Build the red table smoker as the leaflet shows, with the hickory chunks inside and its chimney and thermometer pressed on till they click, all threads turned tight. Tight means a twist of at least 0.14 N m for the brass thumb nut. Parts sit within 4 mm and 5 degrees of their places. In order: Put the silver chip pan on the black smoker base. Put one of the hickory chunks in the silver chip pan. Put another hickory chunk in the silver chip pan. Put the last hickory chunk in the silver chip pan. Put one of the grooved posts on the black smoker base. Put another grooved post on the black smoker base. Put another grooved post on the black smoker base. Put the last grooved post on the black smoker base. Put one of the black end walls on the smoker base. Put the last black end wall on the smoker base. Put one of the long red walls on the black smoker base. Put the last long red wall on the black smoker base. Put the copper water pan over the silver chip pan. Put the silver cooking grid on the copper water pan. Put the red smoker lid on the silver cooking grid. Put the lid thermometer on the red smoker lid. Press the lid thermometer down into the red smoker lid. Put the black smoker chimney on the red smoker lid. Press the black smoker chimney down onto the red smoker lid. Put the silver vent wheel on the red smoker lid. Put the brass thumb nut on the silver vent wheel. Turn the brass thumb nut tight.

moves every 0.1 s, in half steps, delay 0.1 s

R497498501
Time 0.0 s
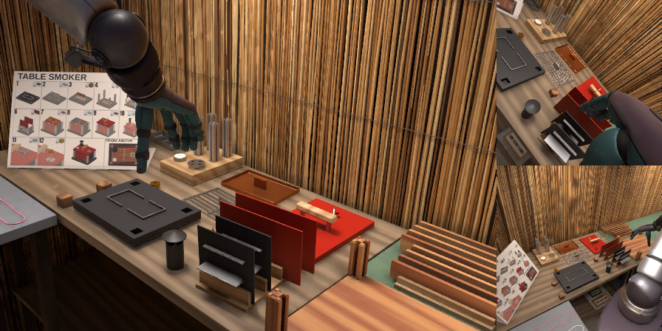C523 R464583458500600500541500591096t515488623i521606624m504606625r487607622l472604602e385482448

hold
Ri501500500r500489501l500498501
Ri502500500m501500500r500458494l502476507
Rm502500500r502436467l506446496
Rm502500500r503448447l507438468
Ri501500500r502475456l504462454
Rl502488462
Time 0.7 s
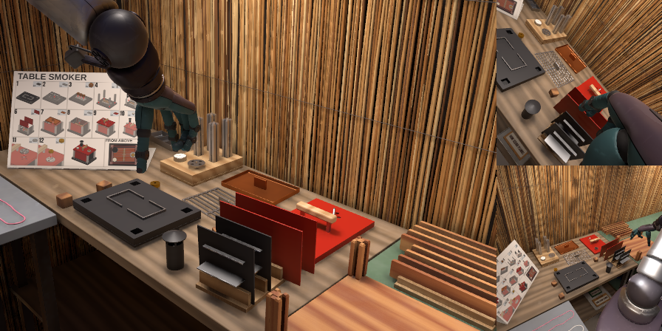C523 R464582458500600500541500591096t515488623i523606624m506606625r489543592l477551598e385482448

Rl500500484
Rr500501495l501500495
B502498500
B507491500
Rl500500499 B513482499
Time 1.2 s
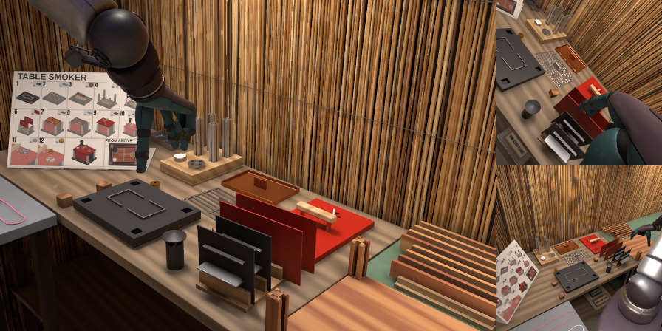C523 R464582458500600500541500591096t515488623i524605624m506606625r490540567l479539561e385482448

B520472499
B526464499
B531458499
B534453499
B536450499
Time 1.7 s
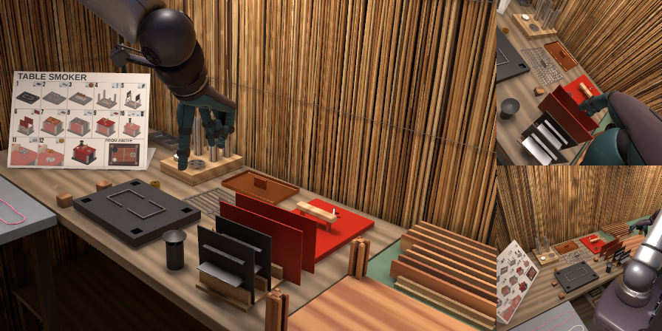C523 R483582461500600500542500591096t515488623i524605624m506606625r490540566l479539560e404482452

B538448498
B539447498
B539447499
B537449499
B534453499
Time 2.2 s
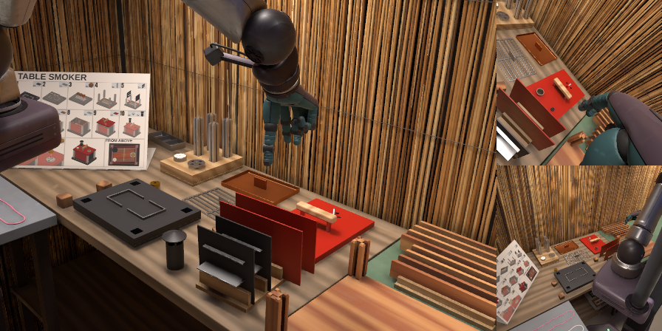C523 R518583468500600500542500591096t515488623i524605624m506606625r490540566l479539560e438482459

B529459498
B524466499
B519474499
R494498498 B514482500
B507491500
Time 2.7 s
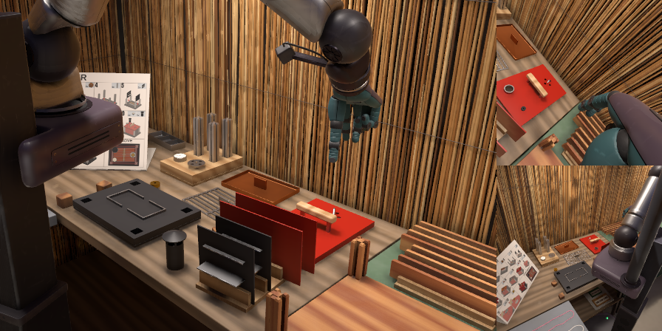C523 R543583472500600500542500591096t515488623i524605624m506606625r490540566l479539560e463481463

hold
hold
R496500498 B500500500
R502510501e504512500
R502524501e502524501
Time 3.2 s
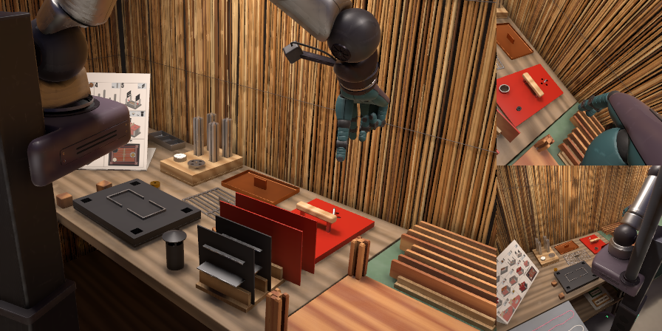C523 R545582473500600500542500591096t515488623i524605624m506606625r490540566l479539560e466482464

R499540502e500540500
R496554500e501552498
R497564501e503560497
R497562501e503560497
R497558501e503558499
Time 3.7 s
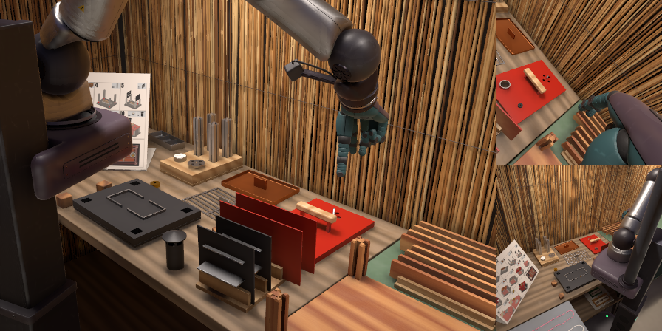C523 R546591473500600500542500591096t515488623i524605624m506606625r490540566l479539560e467490464

R497554501e500556500
R497554501e500556500
R497554501e500556500
R498554499e500556500
R498554499e500556500
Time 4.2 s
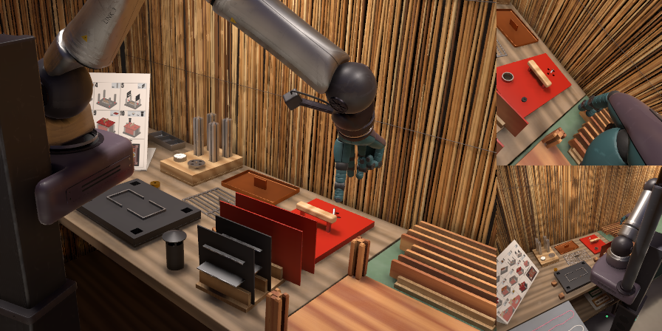C523 R546603473500600500542500591096t515488623i524605624m506606625r490540566l479539560e467501464

R498550499e499554502
R497538501e497548503
hold
R497508501
hold
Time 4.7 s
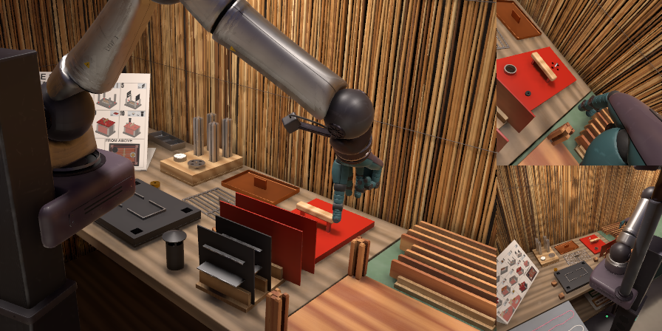C523 R546612473500600500542500591096t515488623i524605624m506606625r490540566l479539560e467511464

hold
R490500520500496500500t500505501i500493501m500494500
R480498542500494500500t500512501i500485501m500488500
R466494572498488499500t500512501i500486501m500488500
R454494596499484497500t500513500i500490500m500488500
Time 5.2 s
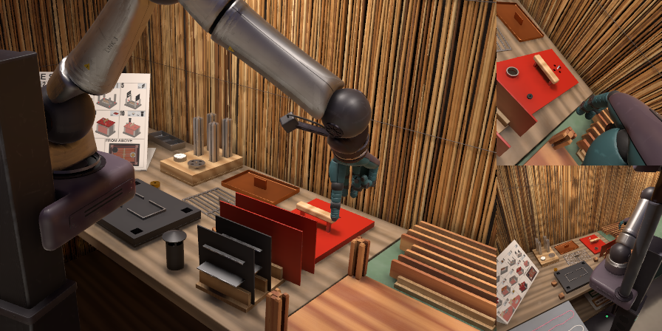C523 R544612476500600500541500591085t515496624i524594626m506598625r490540566l479539560e466511465

R445492616499480497500t500505500i500496500m500495500
R438492628501478498500t500505500i500497500m500495500
R436490634501476498500t500506500
R435490635499476497500t500516500i500494500m500493499r500501498l500501498
R432490637499476497500t500505500i500498500m500497500r500500499l501500500
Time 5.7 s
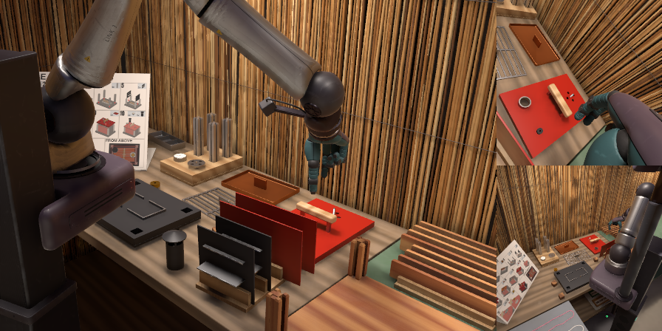C523 R534611501501600500527500596065t515507624i524587626m506588625r490540566l479539560e461505472

R432492637499476497500t500496500i500501500m501500500r500500501
R432492637501476498500r500500501l500500501
R431492636501476498500m500502500
R431492634501478498500t500498500
R429494633501478498500
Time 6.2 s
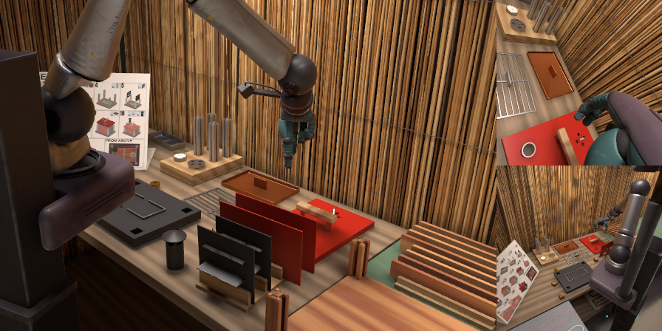C523 R522609529503600499511500599065t515506624i524587626m507587625r490540566l478539560e457500481

R428494632501476498500
R426496632501476498500
R426496632501476498500
R424496631501476498500
R424496631502476496500
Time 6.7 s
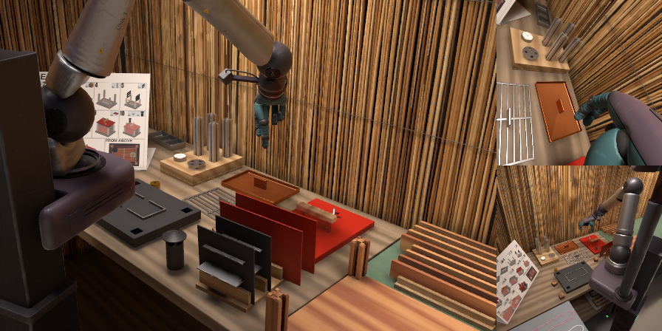C523 R509608556504600500494501600066t515506624i524587626m506588625r490540566l478539560e456499490

R422498630502476496500
R421498627502478496500
R419498627501478498500
R419498627501478498500
R419500627503476499500
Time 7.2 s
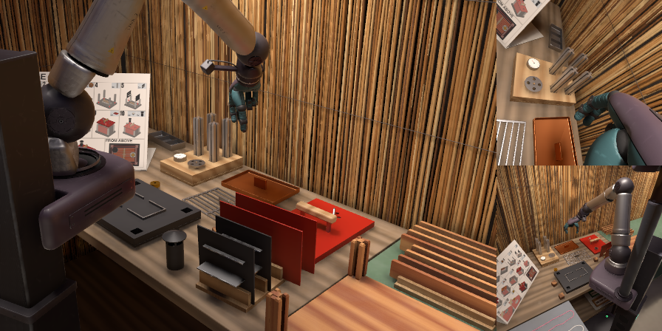C523 R494608583506600501478501598066t515506624i524587626m506588625r490540566l478539560e457501501

R417500626503476499500
R416502623503476499500
R416500623502476496500
R416502623502476496500
R415502625503478497500
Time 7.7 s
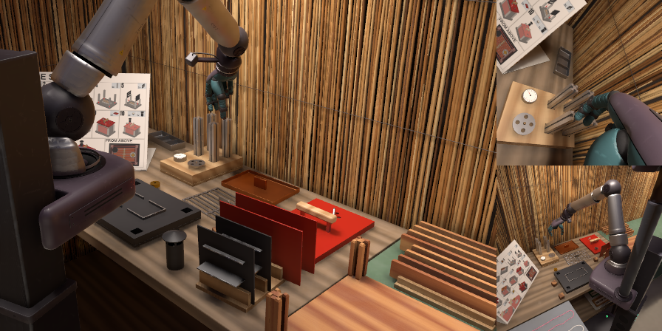C523 R479608609507600502462501592066t515506624i524587626m506588625r490540566l478539560e459505516

R416502623503478499500
R416502623503478499500
R416502623503476499500
R416504623503476499500e468560597
R417510621503478499500e465568600
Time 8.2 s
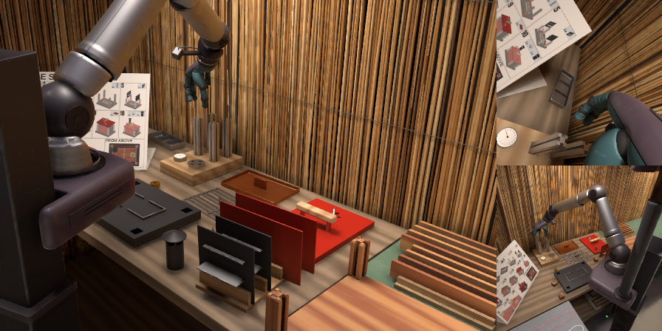C523 R463609636507600504448500585066t515506624i524587626m506588625r490540566l478539560e457514535

R419528616503480497500
R425552607503482497500
R436582592501486498500
R447604575
R462616556
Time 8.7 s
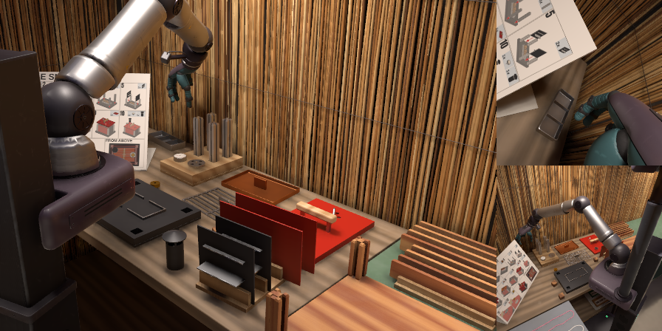C523 R449619659508600506437501578066t515506624i524587626m506588625r490540566l478539560e451530554

R470612540503498499500
R480594526
R484570517
R492542510
hold
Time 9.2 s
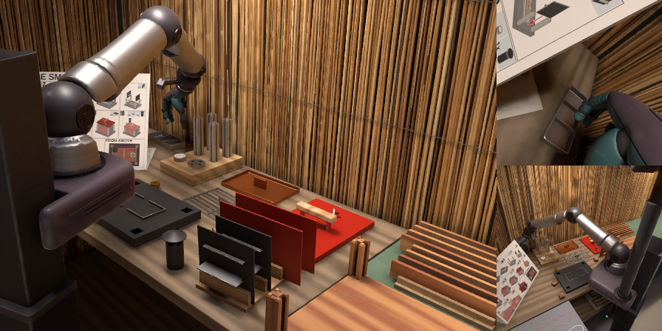C523 R444638667508599506436501577066t515506624i524587626m506588625r490540566l478539560e449547565

hold
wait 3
R502498496
R502496494
hold
hold
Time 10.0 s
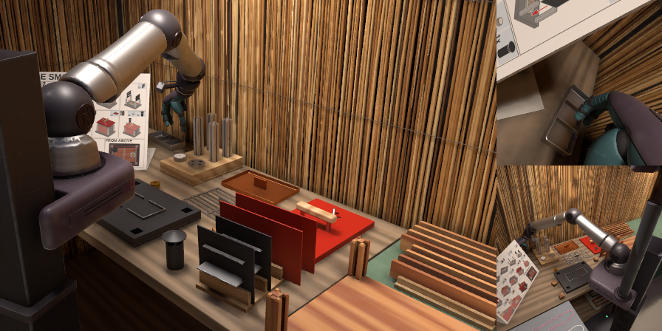C523 R443640667508599507436500577066t515506624i524587626m506588625r490540566l478539560e448549566

hold
R497506507
R492516518
R485530531
R482542538
R484552534
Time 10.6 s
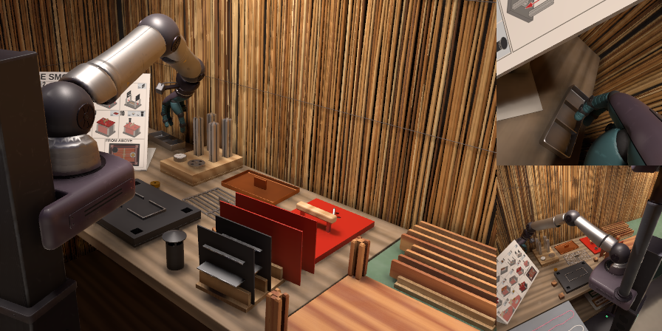C523 R443642669508599507436500577066t515506624i524587626m506588625r490540566l478539560e447553568

R487558525
R493556512
R497548503
R500538500502500501500
R501530498
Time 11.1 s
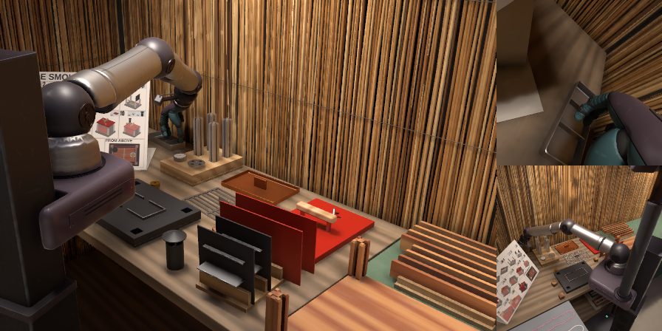C523 R440653675508599506436501577066t515506624i524587626m506588625r490540566l478539560e443567572

R501518498
hold
hold
hold
Rt500505500i500496500m500495500
R502500496
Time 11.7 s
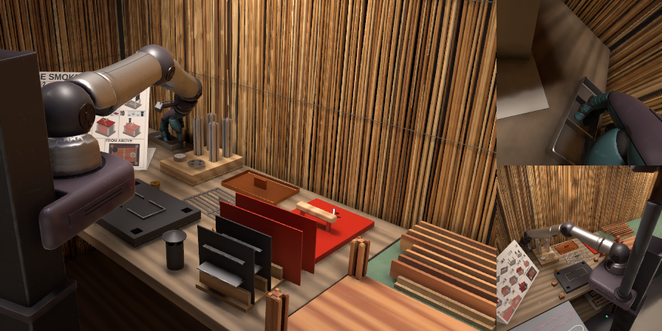C523 R440657675508599507436500577066t515506624i524587626m506588625r490540566l478539560e443571572

Ri500496500m500495500
Rt500504500i500496500m500495500
Rt500504500i500495500m500495500
Rt500504500m500495500
Rt500504500i500495500m500495500
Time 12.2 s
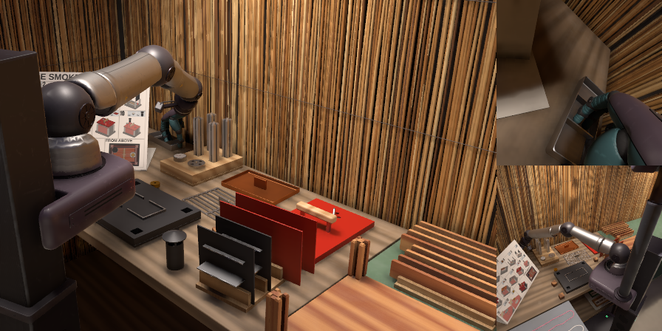C523 R440658675508599507436500577053t515512624i524581626m506580625r490540566l478539560e443571572

Rt500504500i500495500m500495500
Rt500499500i500494500m500501500
R500496496t500509499i500496499m500497499r500500499l501500499
R500482494t501520497i499493499m500492498r500500497l501500497
R504462491t502529494i499489498m500487497
R508436480t502526495i499488498m500488497r500500497
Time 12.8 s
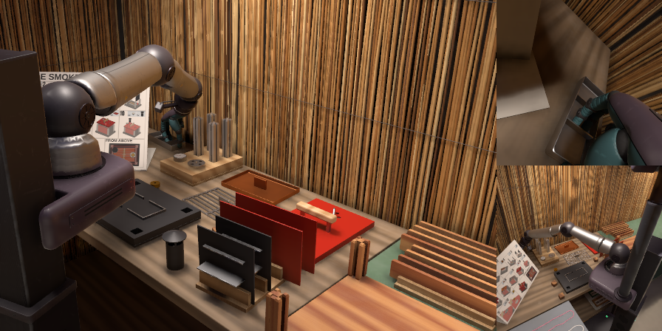C523 R440657675508599507436500577047t515515624i524576626m506577625r490540565l479539558e443570572

R516416466500498500500t502527494i499485497m500485496r500500497l501500498
R523396451l501500498
R529384441m499485496r500500497l500500498
R534376430499498502500r500500497l500500498
R539378423
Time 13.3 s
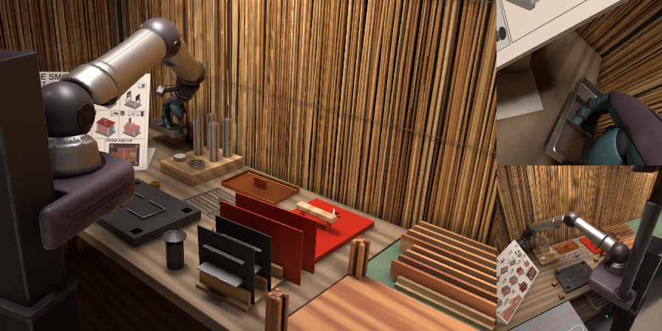C523 R443641668508599507435500576045t515516624i524576626m507576625r490540561l479540555e448551567

R542382416499496502500r500501497l500501498
R544390410
R547404398
R547420387500498500500t503527494r500501499l500501499
R546446374500498500500e525416404
